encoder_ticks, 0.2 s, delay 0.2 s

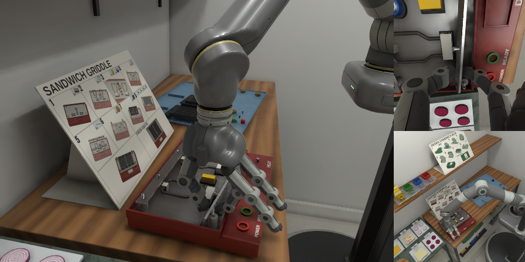R joints -43 53 11 78 -26 60 -131, 474 502 922, -3 0 -100, -99 15 3, 12, tips 0 -19 176, 30 125 157, 0 16 178, -30 125 157. Torso joints 830. Base. Camera 403 980 1301, 20 -89 -42, -97 -23 3
1559,2646,2173,2938,1757,2728,554,12,0,-19,176,30,125,157,0,16,178,-30,125,157,830,0,0,2048

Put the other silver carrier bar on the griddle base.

1559,2646,2173,2938,1757,2727,555,1,0,-14,176,30,125,157,0,11,178,-30,125,157,830,0,0,2048
